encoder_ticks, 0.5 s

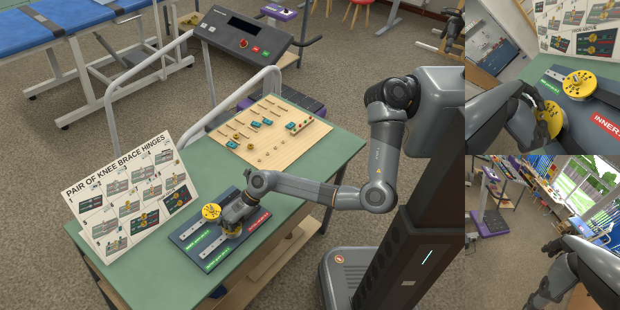R joints 86 79 -53 120 -102 99 -102, 472 -154 476, 0 -1 -100, 94 -34 0, 96, tips 17 -13 122, 29 106 123, 6 107 125, -18 107 121. L joints -53 9 44 104 7 -62 76, -72 672 67, 1 0 -100, 48 -88 0, 7, tips 17 -28 108, 25 -60 109, 6 -44 66, -14 -43 58. Torso joints 770. Base. Camera -823 680 1142, 72 -1 -70, -1 -100 0
3028,2946,1448,3416,883,3177,883,96,17,-13,122,29,106,123,6,107,125,-18,107,121,1447,2145,2545,3231,2129,1346,2917,7,17,-28,108,25,-60,109,6,-44,66,-14,-43,58,770,0,0,2048

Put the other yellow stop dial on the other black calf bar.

3027,2946,1447,3417,883,3176,883,96,17,-13,122,29,106,124,6,107,125,-18,107,121,1458,2142,2539,3209,2116,1363,2921,0,18,-30,106,25,-54,106,6,-44,66,-13,-43,57,770,0,0,2048
